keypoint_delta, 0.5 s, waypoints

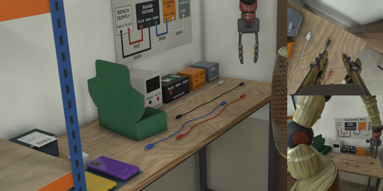R 440 482 1939, 1 100 -1, 98 -1 -18, 45. Camera 617, -2 31 95, 100 7 0

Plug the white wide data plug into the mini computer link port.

R382599575523500520472501482
